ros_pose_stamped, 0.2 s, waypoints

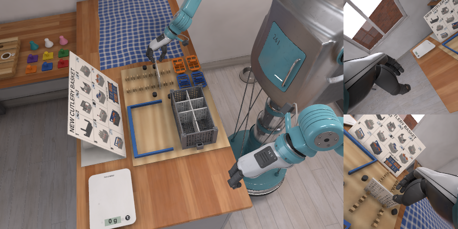R 504 -346 132, 14 -2 -99, 98 -11 14, 17, tips 15 31 125, 21 63 126, 4 63 125. L 480 390 393, 0 0 -100, -100 1 0, 40, tips 15 -19 124, 21 -74 125, 4 -74 125. Base. Camera 706 564 1027, -15 -54 -83, -94 34 -5
right_pose: {position: {x: 0.5037, y: -0.3464, z: 0.1325}, orientation: {x: 0.744, y: 0.664, z: 0.044, w: 0.052}}
right_gripper: {position: 0.0171}
right_thumb: {thumb_x: 0.0155, thumb_y: 0.0308, thumb_z: 0.1245}
right_index: {index_x: 0.0212, index_y: 0.0628, index_z: 0.1255}
right_middle: {middle_x: 0.0040, middle_y: 0.0629, middle_z: 0.1252}
left_pose: {position: {x: 0.4797, y: 0.3904, z: 0.3929}, orientation: {x: 0.704, y: -0.710, z: 0.001, w: 0.001}}
left_gripper: {position: 0.0400}
left_thumb: {thumb_x: 0.0148, thumb_y: -0.0191, thumb_z: 0.1242}
left_index: {index_x: 0.0210, index_y: -0.0739, index_z: 0.1252}
left_middle: {middle_x: 0.0042, middle_y: -0.0743, middle_z: 0.1254}
base: {forward: 0.0000, left: 0.0000, turn_left: 0.000}

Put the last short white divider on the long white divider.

right_pose: {position: {x: 0.5048, y: -0.3486, z: 0.1224}, orientation: {x: 0.746, y: 0.663, z: 0.044, w: 0.052}}
right_gripper: {position: 0.0173}
right_thumb: {thumb_x: 0.0159, thumb_y: 0.0301, thumb_z: 0.1248}
right_index: {index_x: 0.0220, index_y: 0.0628, index_z: 0.1253}
right_middle: {middle_x: 0.0038, middle_y: 0.0626, middle_z: 0.1248}
left_pose: {position: {x: 0.4795, y: 0.3912, z: 0.3934}, orientation: {x: 0.707, y: -0.707, z: 0.000, w: 0.001}}
left_gripper: {position: 0.0399}
left_thumb: {thumb_x: 0.0146, thumb_y: -0.0188, thumb_z: 0.1240}
left_index: {index_x: 0.0210, index_y: -0.0741, index_z: 0.1252}
left_middle: {middle_x: 0.0043, middle_y: -0.0745, middle_z: 0.1249}
base: {forward: 0.0000, left: 0.0005, turn_left: 0.000}
